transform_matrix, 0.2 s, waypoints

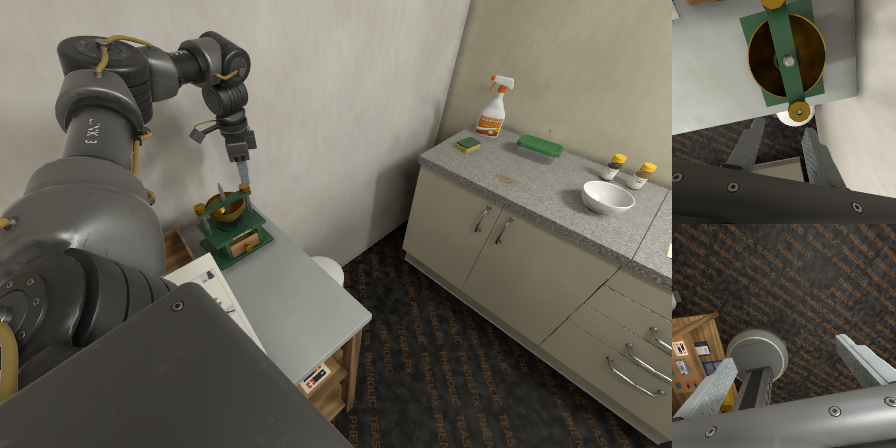R 516 -366 1165, 0 0 -100, 0 -100 0, 110. L 451 689 1056, 0 1 -100, 53 85 1, 43. Base. Head 42 44. Camera 111 54 1525, 53 48 -69, 67 -74 0
right matrix: 1.000 0.000 -0.001 0.516 0.000 -1.000 0.000 -0.366 -0.001 0.000 -1.000 1.165; gripper: 0.110
left matrix: -0.850 0.527 -0.002 0.451 0.527 0.850 0.009 0.689 0.007 0.007 -1.000 1.056; gripper: 0.043
base: 0.000 0.000 0.000
head: 0.733 0.768

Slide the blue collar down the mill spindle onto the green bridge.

right matrix: 1.000 0.000 -0.001 0.517 0.000 -1.000 0.000 -0.366 -0.001 0.000 -1.000 1.165
left matrix: -0.955 0.298 -0.004 0.454 0.298 0.955 0.009 0.674 0.007 0.007 -1.000 1.068
